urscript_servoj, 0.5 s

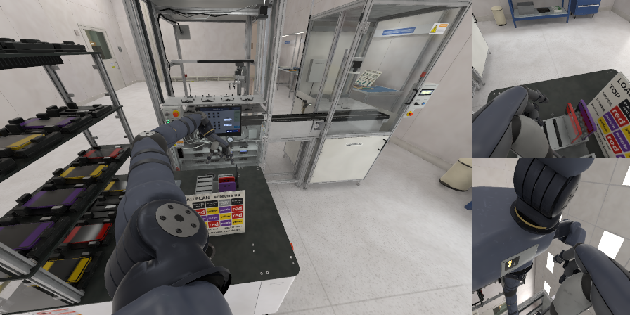R joints 27 82 -47 132 6 77 36, 227 -143 354, -14 98 -15, -59 4 80, 70, tips 15 -12 123, 15 101 125, 6 43 74, -10 40 66, -21 39 60. L joints 52 87 -57 51 131 -94 -46, 360 618 206, -34 -45 -82, -91 38 17, 72, tips 15 13 123, 15 -105 124, 7 -43 74, -10 -41 66, -21 -39 59. Torso joints 764. Base. Head 57 34. Camera 98 74 643, 45 69 -57, 84 -54 0
servoj([0.4778, 1.4275, -0.8243, 2.2980, 0.1032, 1.3411, 0.6300]) # right
rq_move(70) # right
set_thumb([0.015, -0.012, 0.123]) # right
set_index([0.015, 0.101, 0.125]) # right
set_middle([0.006, 0.043, 0.074]) # right
set_ring([-0.010, 0.040, 0.066]) # right
set_little([-0.021, 0.039, 0.060]) # right
servoj([0.9051, 1.5263, -0.9952, 0.8846, 2.2931, -1.6410, -0.8063]) # left
rq_move(64) # left
set_thumb([0.015, 0.013, 0.123]) # left
set_index([0.015, -0.105, 0.124]) # left
set_middle([0.007, -0.043, 0.074]) # left
set_ring([-0.010, -0.041, 0.066]) # left
set_little([-0.021, -0.039, 0.059]) # left
set_torso([0.764])
set_base([0.000, 0.000, 0.0000])
set_head([1.0006, 0.6009])

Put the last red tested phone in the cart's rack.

servoj([0.4765, 1.4298, -0.8246, 2.2983, 0.1041, 1.3435, 0.6274]) # right
set_thumb([0.015, -0.013, 0.124]) # right
set_index([0.015, 0.106, 0.123]) # right
servoj([0.7800, 1.4191, -1.0282, 0.8017, 2.4168, -1.5893, -0.9570]) # left
rq_move(63) # left
set_thumb([0.015, 0.013, 0.122]) # left
set_base([0.000, 0.000, 0.0001])
